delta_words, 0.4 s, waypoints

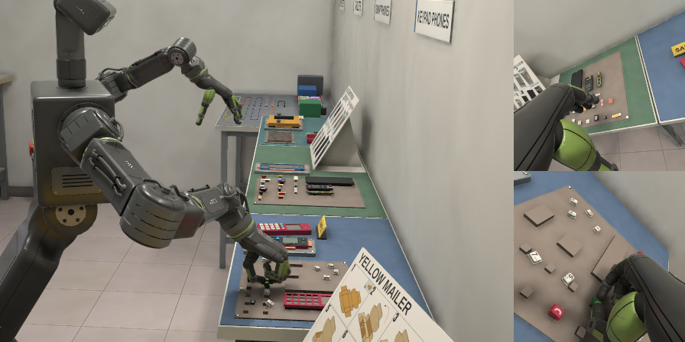R 39 613 1418, 0 100 0, 100 0 8, 0, tips 18 35 106, 19 55 107, 7 44 71, -10 40 63, -21 39 57. L -101 361 2013, 0 100 0, -95 0 -31, 96, tips 15 12 123, 21 -106 124, 4 -106 125, -13 -107 122, -28 -104 102. Base. Camera 1505, 1 24 97, 100 -3 0

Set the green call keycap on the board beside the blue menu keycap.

R up 3t501503499i501497498m500500495r500500495l501501497 L right 0 tipaway 0 B500500500
